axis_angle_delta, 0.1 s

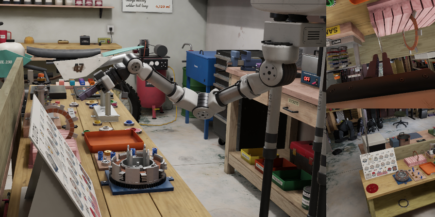R 865 -332 179, 82 -17 -54, 19 98 -1, 10. Base. Camera 1329 1306 511, -43 -88 -22, -90 43 2

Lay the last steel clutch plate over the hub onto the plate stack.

position: 1.2 -0.3 0.3; rotation: 0.20 0.98 -0.07 7.9; gripper: 1.7
base: 0.0 0.0 0.0
